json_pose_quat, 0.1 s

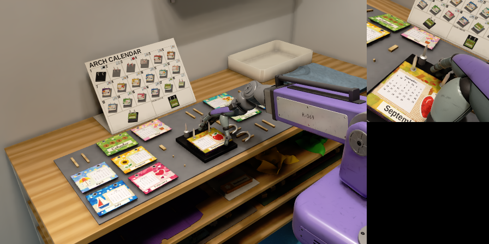R 639 -23 50, 1 37 -93, 100 7 4, 93, tips 16 -17 118, 21 109 116, 4 111 120, -12 112 116, -28 106 95. Base. Camera -208 730 785, 69 -51 -51, -62 -78 -6
{"arm": {"position": [0.639, -0.023, 0.050], "rotation": [0.126, -0.668, -0.720, -0.142], "gripper": 0.093, "thumb": [0.016, -0.017, 0.118], "index": [0.021, 0.109, 0.116], "middle": [0.004, 0.111, 0.120], "ring": [-0.012, 0.112, 0.116], "little": [-0.028, 0.106, 0.095]}, "base": [0.000, 0.000, 0.000]}

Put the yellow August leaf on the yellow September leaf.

{"arm": {"position": [0.639, -0.024, 0.056], "thumb": [0.015, -0.016, 0.118], "index": [0.021, 0.110, 0.116], "little": [-0.028, 0.107, 0.095]}}
